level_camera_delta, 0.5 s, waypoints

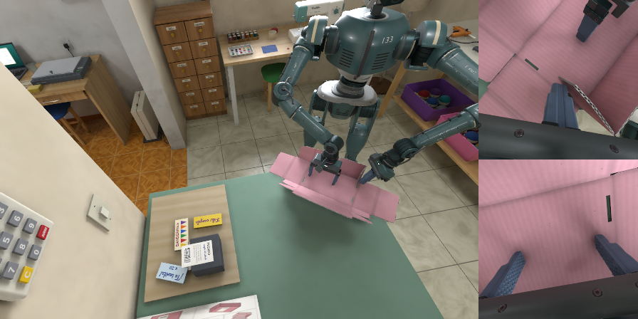R 314 911 600, -5 99 -9, -87 0 50, 100. L 468 867 546, -48 87 -10, 6 14 99, 0. Base. Camera 1727, -6 78 63, 100 8 0

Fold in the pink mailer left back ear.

R500510503501499499501 L530505395524493530500 B500500500
